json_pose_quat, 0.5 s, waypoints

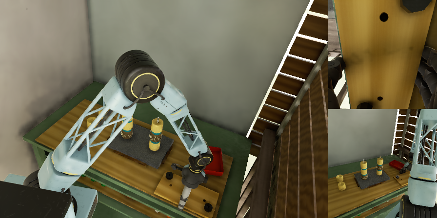R 334 -489 35, 0 1 -100, 96 -28 0, 134, tips 0 -81 177, 30 77 179, 0 77 178, -30 77 178. Camera -345 -345 1062, 77 3 -64, 13 -98 12
{"arm": {"position": [0.334, -0.489, 0.035], "rotation": [0.004, -0.801, -0.598, -0.003], "gripper": 0.134, "thumb": [0.000, -0.081, 0.177], "index": [0.030, 0.077, 0.179], "middle": [0.000, 0.077, 0.178], "ring": [-0.030, 0.077, 0.178]}}

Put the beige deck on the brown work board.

{"arm": {"position": [0.334, -0.488, 0.036], "rotation": [0.005, -0.801, -0.599, -0.002], "gripper": 0.136, "thumb": [0.000, -0.082, 0.177], "index": [0.030, 0.078, 0.179], "middle": [0.000, 0.078, 0.178], "ring": [-0.030, 0.078, 0.178]}}
